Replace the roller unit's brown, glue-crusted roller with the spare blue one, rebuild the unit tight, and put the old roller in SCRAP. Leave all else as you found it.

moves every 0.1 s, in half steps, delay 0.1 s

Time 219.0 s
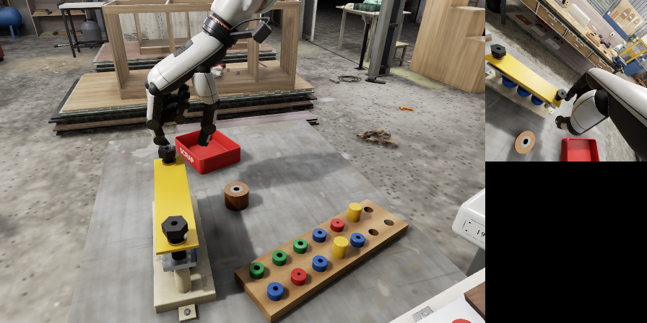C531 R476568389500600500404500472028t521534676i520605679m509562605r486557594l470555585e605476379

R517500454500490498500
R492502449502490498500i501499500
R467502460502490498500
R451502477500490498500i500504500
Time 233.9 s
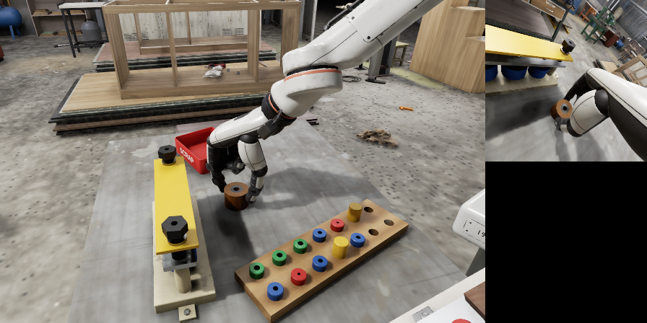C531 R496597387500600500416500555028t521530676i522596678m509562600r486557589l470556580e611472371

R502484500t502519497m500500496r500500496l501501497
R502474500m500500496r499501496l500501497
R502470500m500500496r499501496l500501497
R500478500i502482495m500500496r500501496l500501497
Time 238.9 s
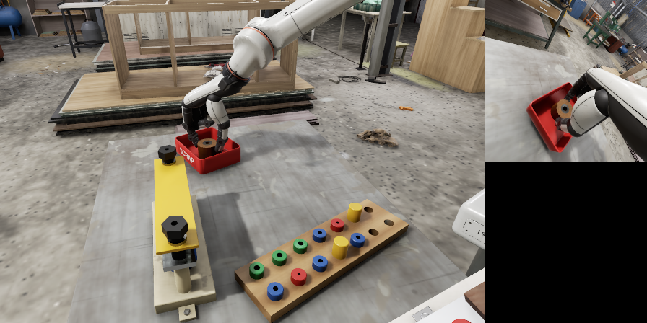C531 R477596437500600500412500548029t521530676i521596678m509564588r486561579l469560572e594485391

Rt500499500i500501500
Rt500498500
Rt500498500i500501500
Rt500498500i500502500
Rt500495500i500507500m500499503r500499502l500499502
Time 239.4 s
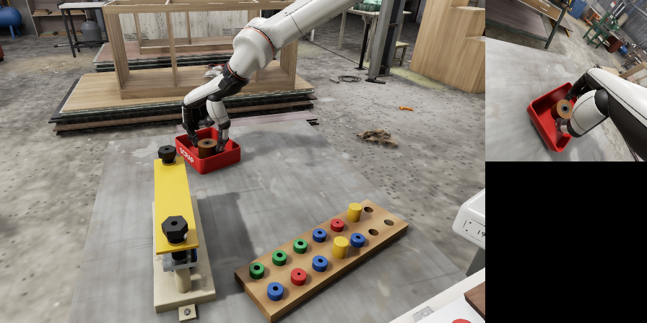C531 R477596437500600500412500548033t520527676i521598678m509564588r486561579l469560572e594485391

R502498500t501494500i500510500m500499508r500496505
Rt501497500i500507500m500499508r500497509l501497507
Rt501501500m500500509r500499506l501499504
R502494500m500500508r500500504l501498507
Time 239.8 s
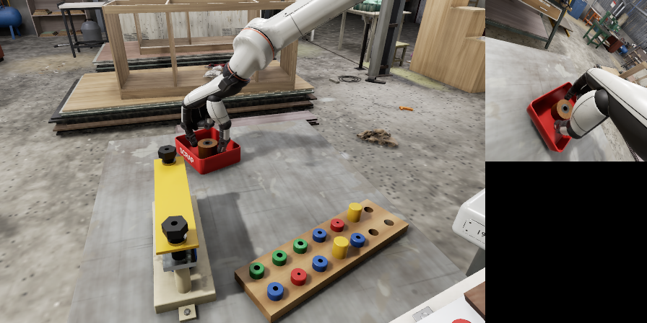C531 R477596437500600500412500548041t521522676i521608678m509563596r486557586l469557577e594485391

R502474500m500499507r500500503l501499506
R504448497t500498500i500503500m500499505
R509420496t500492500i500508500r500500503
R517404494t500487500i500513500r500500503l500500501
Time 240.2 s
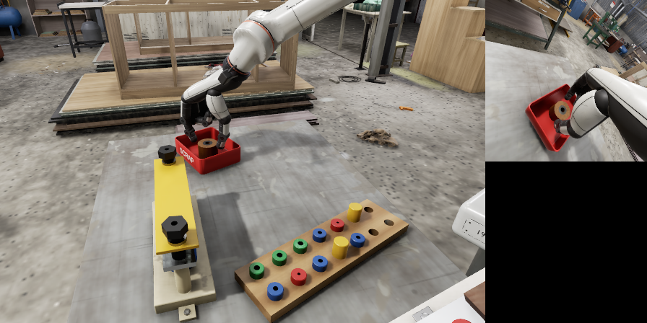C531 R477589437500600500412500548041t521523676i521609678m509562605r486557590l470556583e598482390

R523402493i500511500r500500503
R527410491
R523434491
R515458495
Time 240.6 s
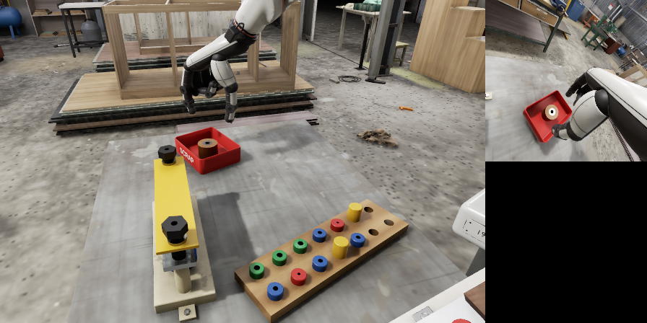C531 R482569436499600500412499548059t521511676i521621678m509562605r486557593l469556584e607476386

R508480498
R504492499
hold
hold
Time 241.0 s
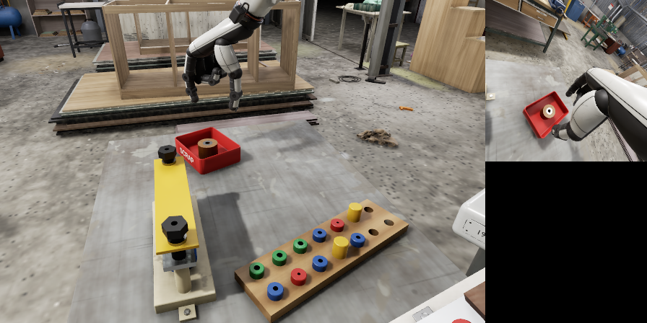C531 R483565435500600500412500548059t521511676i521622678m509562605r486557594l469556584e608475386

hold
hold
hold
hold
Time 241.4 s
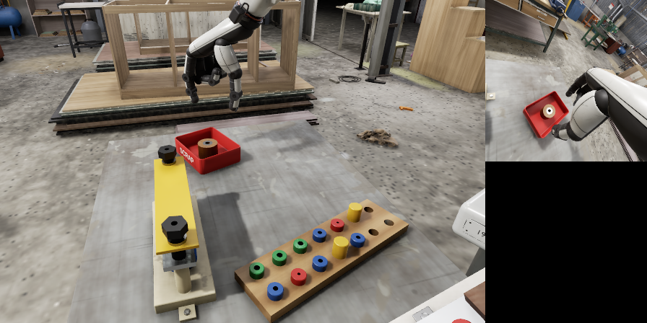C531 R483565435500600500412500548059t521511676i521622678m509562605r486557594l469556584e608475386

hold
hold
hold
hold
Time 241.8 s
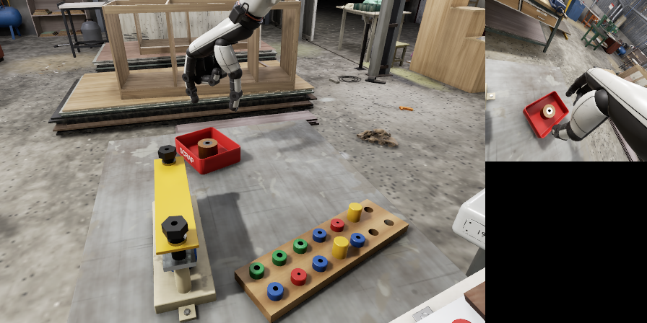C531 R483565435500600500412500548059t521511676i521622678m509562605r486557594l469556584e608475386

done
